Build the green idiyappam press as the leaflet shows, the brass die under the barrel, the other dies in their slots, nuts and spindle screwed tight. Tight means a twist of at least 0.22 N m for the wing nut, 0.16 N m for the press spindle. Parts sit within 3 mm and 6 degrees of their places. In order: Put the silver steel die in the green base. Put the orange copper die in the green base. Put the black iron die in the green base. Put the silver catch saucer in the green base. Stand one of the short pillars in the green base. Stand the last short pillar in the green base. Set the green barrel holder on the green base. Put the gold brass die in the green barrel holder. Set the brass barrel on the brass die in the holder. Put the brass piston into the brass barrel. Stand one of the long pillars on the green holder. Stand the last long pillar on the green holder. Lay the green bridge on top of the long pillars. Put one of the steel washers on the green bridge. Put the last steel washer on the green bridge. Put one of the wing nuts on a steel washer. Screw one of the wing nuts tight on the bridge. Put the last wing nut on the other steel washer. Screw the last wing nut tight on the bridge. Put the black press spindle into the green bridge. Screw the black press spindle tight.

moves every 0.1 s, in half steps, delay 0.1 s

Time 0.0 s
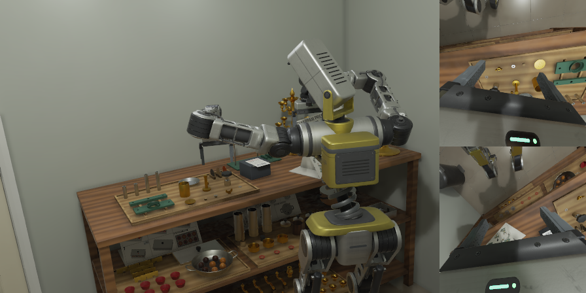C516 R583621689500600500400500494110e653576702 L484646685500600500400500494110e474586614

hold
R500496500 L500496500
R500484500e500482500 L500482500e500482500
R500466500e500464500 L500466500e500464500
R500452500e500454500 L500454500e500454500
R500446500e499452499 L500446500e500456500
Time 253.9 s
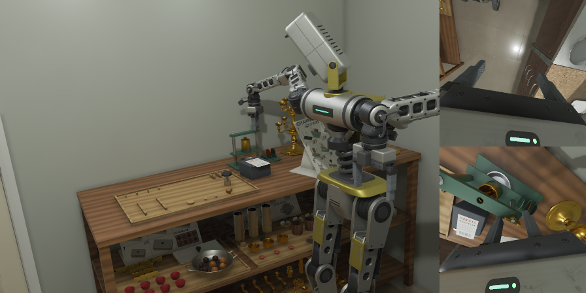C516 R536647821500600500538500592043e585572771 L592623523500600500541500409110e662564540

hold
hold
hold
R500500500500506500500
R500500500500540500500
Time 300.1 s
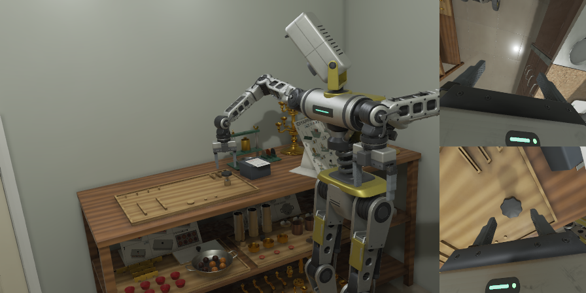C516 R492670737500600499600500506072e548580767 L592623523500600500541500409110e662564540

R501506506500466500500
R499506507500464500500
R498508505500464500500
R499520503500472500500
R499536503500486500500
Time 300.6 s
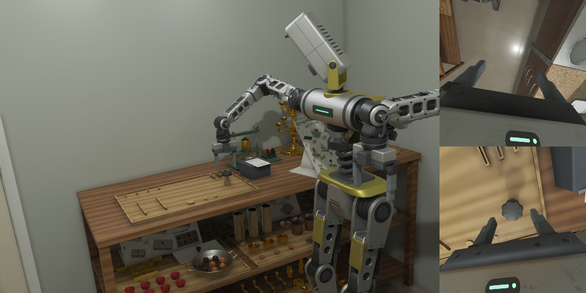C516 R492671739501600499593500536072e547581767 L592623523500600500541500409110e662564540

R501542502500496500500
R500540500
R500526500
hold
R500502500
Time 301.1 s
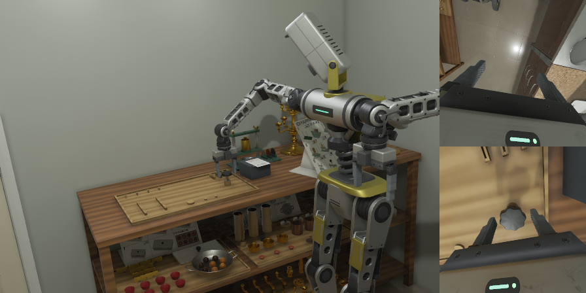C516 R492680739501600499592500539072e545585766 L592623523500600500541500409110e662564540

R500500500
R500500500500500500472
hold
hold
hold
R500486500
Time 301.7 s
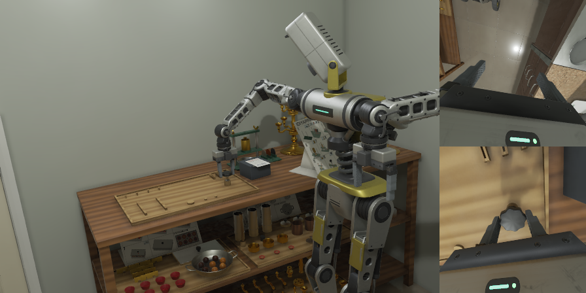C516 R492680739501600499592500539053e545585766 L592623523500600500541500409110e662564540

R500462500
R500446500
R500448500
R500464500
R500482500
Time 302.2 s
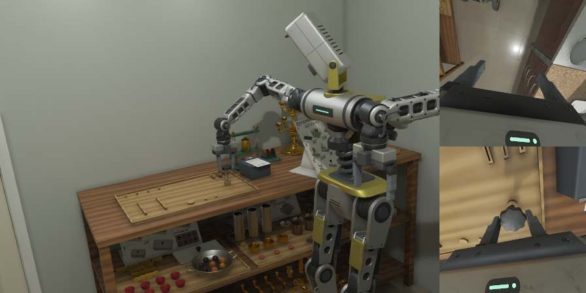C516 R492670739501600499592500539053e548579767 L592623523500600500541500409110e662564540

hold
R500500500
hold
R506492512
R518478536
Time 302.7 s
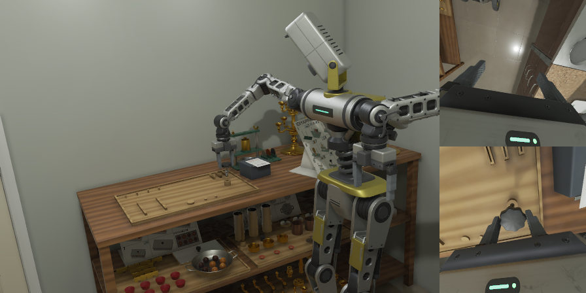C516 R493669740501600499592499539053e549578767 L592623523500600500541500409110e662564540

R531464560
R539456576500498500500
R543450584e558442499
R545450587
R547450586
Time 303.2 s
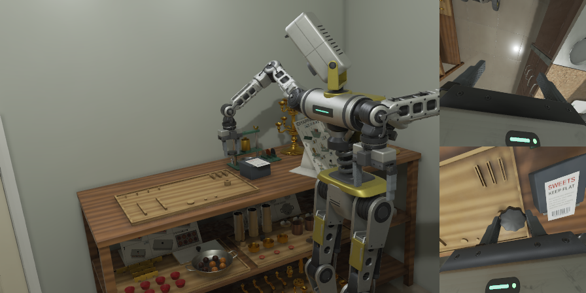C516 R503657759500600499592500540053e562562767 L592623523500600500541500409110e662564540

R547450586
R546450584
R545450587500498500500
R545448587
R544448585e542496499
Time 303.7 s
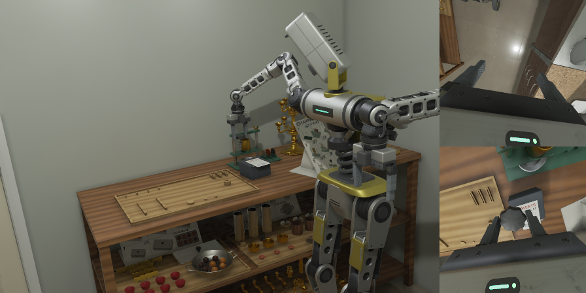C516 R515644782500600499591500540053e577555765 L592623523500600500541500409110e662564540

R544450585e536502500
R544452585e527502500
R537466571e516504501
R527488547502498499500e506506503
R513504525e502508504
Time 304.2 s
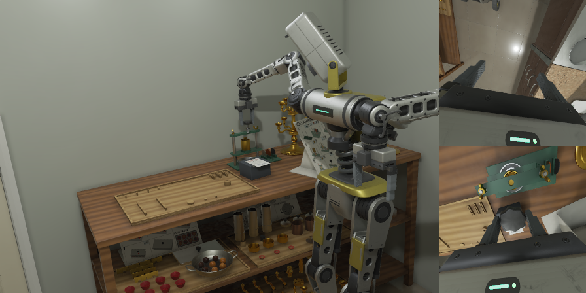C516 R525634801500600499591500541053e583556766 L592623523500600500541500409110e662564540

R505506509
hold
hold
hold
R490498521
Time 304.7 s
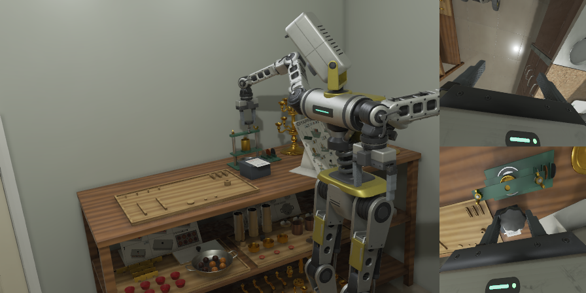C516 R526635802501600499591500541053e583557766 L592623523500600500541500409110e662564540

R481496541
R474496550501500502500
R475498547
R485502532
R494508514
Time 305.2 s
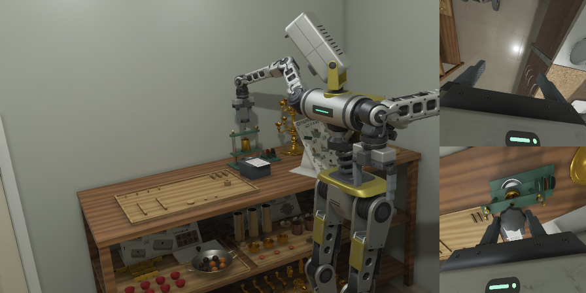C516 R521634813500600499591500541053e575563769 L592623523500600500541500409110e662564540

R498510505
R499510503
R500510500
R500508500
R500508500
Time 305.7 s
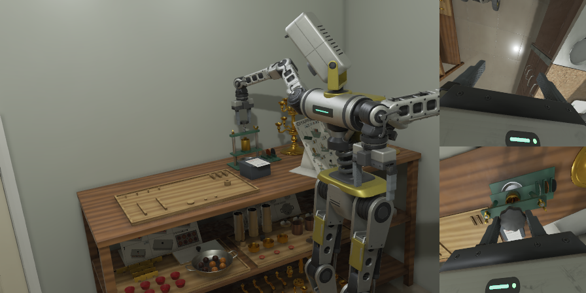C516 R520637814500600500591500542053e574564769 L592623523500600500541500409110e662564540

R500508500
R500506500
hold
hold
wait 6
R498498501500540500500
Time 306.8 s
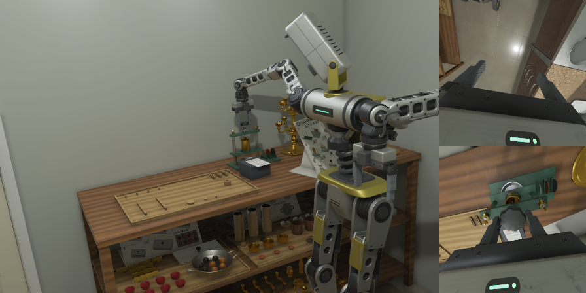C516 R521638814500600500591500541053e574564769 L592623523500600500541500409110e662564540

R498498501500582500500
R498498501500598500500
R498498501500598500500e493488495
R498498501501598502500
R498498501500600500500
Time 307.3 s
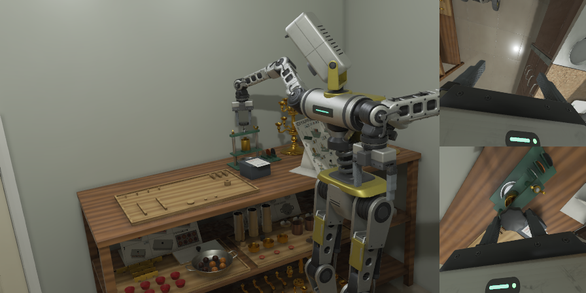C516 R521639814500600500595500470053e571561768 L592623523500600500541500409110e662564540

R498498501500600500500
R498498501500598500500
R498498501500598500500
R498498501500600500500e486488491
R498498501500600500500
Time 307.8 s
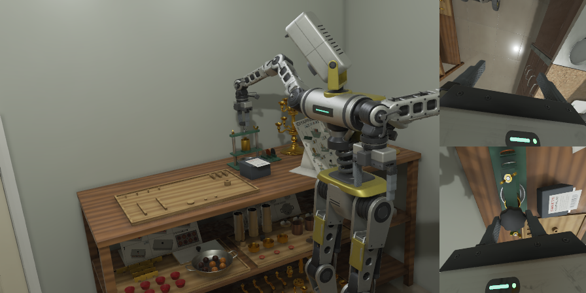C516 R521639814500600500535500406053e567557765 L592623523500600500541500409110e662564540

R498498501502584499511
R498498501502512499500
R498498501500434500500
R500502500500394500500
R502502499500386500500
